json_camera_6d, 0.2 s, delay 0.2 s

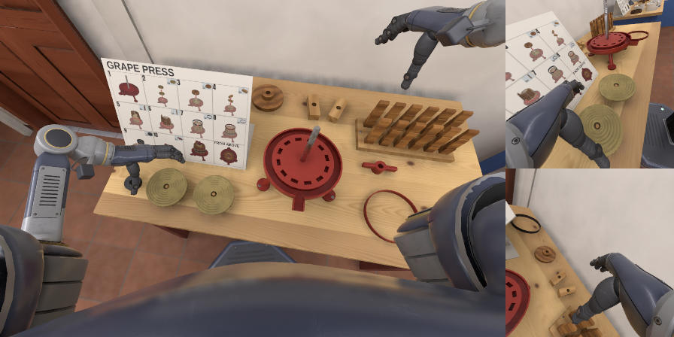R 302 -231 470, -5 26 96, -29 -93 23, 96, tips 15 -12 123, 21 106 124, 4 106 125, -13 107 122, -28 104 102. L -267 27 632, 27 66 70, -79 57 -23, 96, tips 15 29 112, 21 -126 110, 4 -127 111, -12 -127 108, -30 -122 88. Base. Head -5 65. Camera 682, 0 -42 -91
{"right": {"position": [0.302, -0.231, 0.470], "rotation": [-0.955, 0.269, -0.123, -0.292, -0.927, 0.235], "gripper": 0.096, "thumb": [0.015, -0.012, 0.123], "index": [0.021, 0.106, 0.124], "middle": [0.004, 0.106, 0.125], "ring": [-0.013, 0.107, 0.122], "little": [-0.028, 0.104, 0.102]}, "left": {"position": [-0.267, 0.027, 0.632], "rotation": [0.554, 0.492, -0.672, -0.789, 0.569, -0.233], "gripper": 0.096, "thumb": [0.015, 0.029, 0.112], "index": [0.021, -0.126, 0.110], "middle": [0.004, -0.127, 0.111], "ring": [-0.012, -0.127, 0.108], "little": [-0.030, -0.122, 0.088]}, "base": [0.000, 0.000, 0.000], "head": [-0.089, 1.135]}

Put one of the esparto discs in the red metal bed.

{"right": {"position": [0.302, -0.231, 0.470], "rotation": [-0.955, 0.268, -0.123, -0.291, -0.927, 0.235], "gripper": 0.096, "thumb": [0.015, -0.012, 0.123], "index": [0.021, 0.106, 0.124], "middle": [0.004, 0.106, 0.125], "ring": [-0.013, 0.107, 0.122], "little": [-0.028, 0.104, 0.102]}, "left": {"position": [-0.262, 0.041, 0.648], "rotation": [0.514, 0.497, -0.699, -0.814, 0.539, -0.216], "gripper": 0.096, "thumb": [0.015, 0.026, 0.115], "index": [0.021, -0.123, 0.112], "middle": [0.004, -0.125, 0.112], "ring": [-0.013, -0.126, 0.108], "little": [-0.029, -0.122, 0.087]}, "base": [0.000, 0.000, 0.000], "head": [-0.089, 1.135]}
